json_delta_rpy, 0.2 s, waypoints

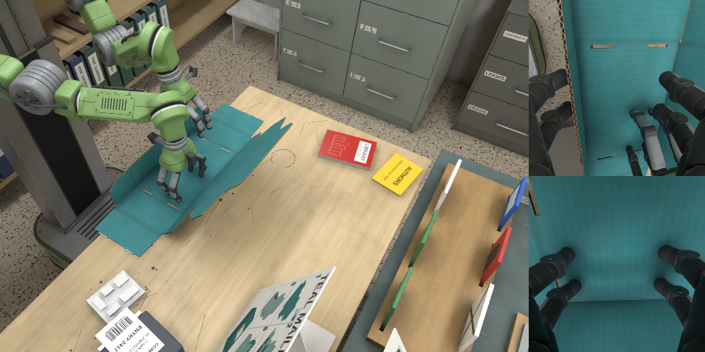R 559 -36 18, 2 1 -100, 2 100 1, 79, tips 19 -47 147, 18 47 147, -18 47 146, -18 -47 147. L 489 95 79, 27 0 -96, 96 -1 27, 84, tips 19 48 147, 18 -52 146, -18 -52 147, -18 48 147. Base. Camera 1109 -557 934, -32 55 -77, 85 52 1

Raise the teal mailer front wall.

{"right": {"position": {"x": -3.4, "y": -1.0, "z": -13.2}, "rotation": {"roll": -0.3, "pitch": 0.7, "yaw": 0.4}, "thumb": {"thumb_x": 0.8, "thumb_y": 0.9, "thumb_z": 0.0}, "index": {"index_x": 0.0, "index_y": 0.1, "index_z": 0.2}, "middle": {"middle_x": 0.0, "middle_y": -0.4, "middle_z": 0.0}, "ring": {"ring_x": 0.0, "ring_y": 2.3, "ring_z": 1.6}}, "left": {"position": {"x": 35.7, "y": 0.3, "z": -8.5}, "rotation": {"roll": -0.2, "pitch": 0.7, "yaw": 0.1}, "grip": 0.53, "thumb": {"thumb_x": 0.0, "thumb_y": 0.2, "thumb_z": 0.0}, "index": {"index_x": 0.0, "index_y": 7.4, "index_z": 0.7}, "middle": {"middle_x": 0.0, "middle_y": 9.0, "middle_z": 0.0}, "ring": {"ring_x": 0.0, "ring_y": 0.3, "ring_z": 0.0}}, "base": {"forward": -0.1, "left": -0.5, "turn_left": 0.0}}
